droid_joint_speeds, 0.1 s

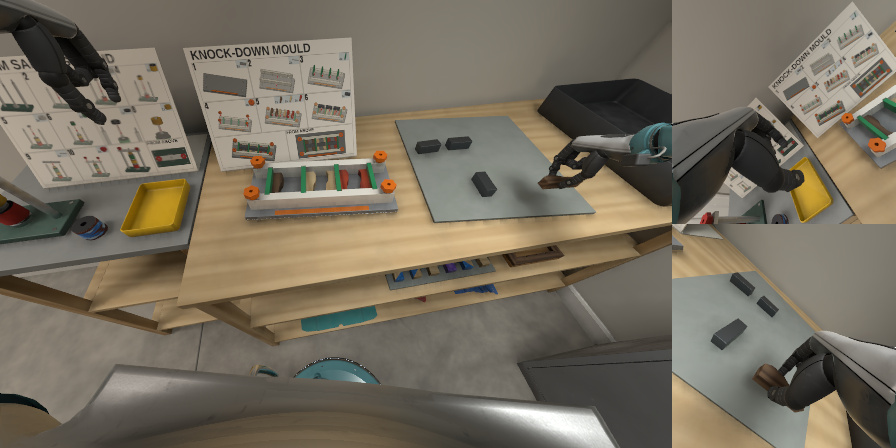R joints 103 70 -101 75 96 -45 -5, 591 -493 917, 0 0 -100, 99 14 0, 10, tips 15 29 124, 16 64 125, 7 44 64. L joints 120 75 -76 119 79 -96 55, 466 363 1125, 1 0 -100, -97 -25 -1, 26, tips 15 -18 124, 15 -76 125, 6 -43 74. Torso joints 248. Base. Camera 164 5 1291, 57 4 -82, 7 -100 0

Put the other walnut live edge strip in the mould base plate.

[0.24, 0.00, -0.11, 0.62, -0.12, -0.09, 0.19, 1.00, 0.000, 0.000, 0.000, 0.000, 0.000, 0.000, 0.000, 0.000, 0.000, 0.02, -0.03, 0.01, -0.04, 0.01, -0.03, -0.02, 0.73, 0.000, 0.000, 0.000, 0.000, 0.000, 0.000, 0.000, 0.000, 0.000, -0.014, 0.000, 0.000, 0.00]
